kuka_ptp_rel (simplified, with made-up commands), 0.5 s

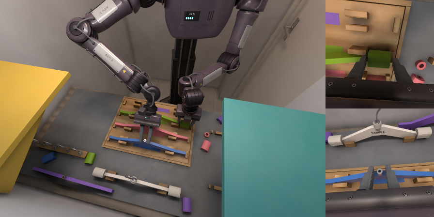R joints 54 59 -89 111 -15 -60 -69, 547 -244 970, 72 -17 -67, -23 -97 0, 24. L joints 24 -7 -53 78 63 -106 157, 443 -47 928, 0 0 -100, 23 97 0, 56. Torso joints 864. Base. Camera 785 -167 1595, -54 1 -84, 2 100 -1

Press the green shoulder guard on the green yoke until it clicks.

R: PTP_REL {A1 -0.56, A2 1.16, A3 2.66, A4 3.17, A5 -4.06, A6 -2.33, A7 2.41}
L: PTP_REL {A1 1.80, A2 1.89, A3 -2.15, A4 2.69, A5 0.09, A6 -3.64, A7 1.80}
L: GRIP(56.7)
